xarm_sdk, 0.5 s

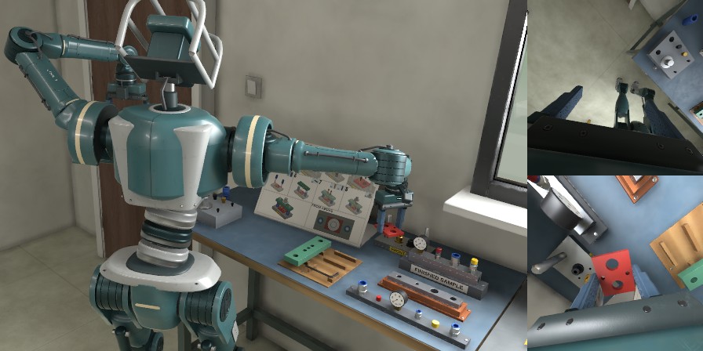R 337 -597 904, -1 1 -100, -53 85 1, 58. L 365 268 1161, 0 0 -100, 0 -100 0, 110. Base. Camera -1137 -439 1597, 92 16 -36, 18 -98 5
right.set_servo_cartesian([337.3, -596.9, 903.8, 179.4, -0.3, -147.7])
right.set_gripper_position(447)
left.set_servo_cartesian([364.9, 268.3, 1160.7, 180.0, 0.0, 0.0])
left.set_gripper_position(850)
base.move(0.0, 0.0, 0.0)

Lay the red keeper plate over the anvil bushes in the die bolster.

right.set_servo_cartesian([398.4, -656.8, 876.2, 179.3, -0.1, -121.0])
right.set_gripper_position(369)
left.set_servo_cartesian([364.9, 268.5, 1160.5, 180.0, 0.0, 0.0])
base.move(0.0, 0.1, 0.0)
